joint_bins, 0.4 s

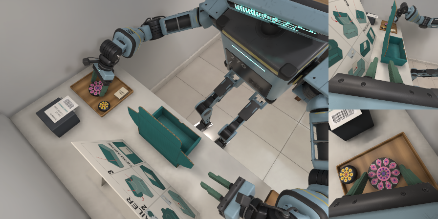R joints 81 44 -37 84 -134 79 25, 674 -394 27, 51 -3 -86, -7 -100 0, 88. L joints 90 48 -38 82 -64 80 -55, 596 241 182, 13 -86 -50, -99 -15 1, 30. Torso joints 346. Base. Camera 800 224 811, -34 -36 -87, -79 61 6

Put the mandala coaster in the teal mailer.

140 131 130 162 136 160 142 181 128 128 128 128 128 128 128 69 128 128 128 128
